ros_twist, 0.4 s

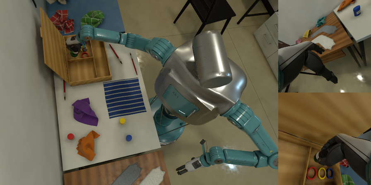R 283 -723 129, 0 0 -100, 52 -85 0, 29, tips 15 23 124, 21 66 125, 4 68 125. L 328 271 93, -1 -1 -100, -97 25 1, 96, tips 15 12 123, 21 -106 124, 4 -106 125. Base. Camera 631 -21 1275, -35 -16 -92, -67 73 12

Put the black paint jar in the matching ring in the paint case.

right_twist: {linear: {x: -0.078, y: -0.180, z: -0.045}, angular: {x: 0.01, y: -0.01, z: -0.38}}
right_gripper: {position: 0.014}
right_thumb: {thumb_x: 0.000, thumb_y: 0.000, thumb_z: 0.000}
right_index: {index_x: 0.000, index_y: 0.000, index_z: 0.000}
right_middle: {middle_x: 0.000, middle_y: 0.000, middle_z: 0.000}
left_twist: {linear: {x: 0.000, y: 0.000, z: 0.000}, angular: {x: 0.00, y: 0.00, z: 0.00}}
left_gripper: {position: 0.096}
left_thumb: {thumb_x: 0.000, thumb_y: 0.000, thumb_z: 0.000}
left_index: {index_x: 0.000, index_y: 0.000, index_z: 0.000}
left_middle: {middle_x: 0.000, middle_y: 0.000, middle_z: 0.000}
cmd_vel: {linear: {x: 0.000, y: 0.000}, angular: {z: 0.000}}
